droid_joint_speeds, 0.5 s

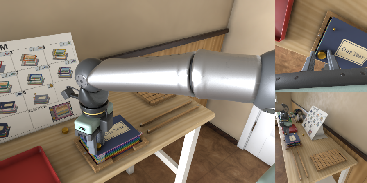R joints -77 59 -55 72 48 72 173, 463 475 65, 0 0 -100, 48 -88 0, 30. Torso joints 449. Camera 51 685 536, 65 -54 -53, -61 -79 6

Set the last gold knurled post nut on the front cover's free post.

[0.05, -0.01, -0.03, -0.09, 0.01, 0.04, -0.09, 0.73, -0.001]
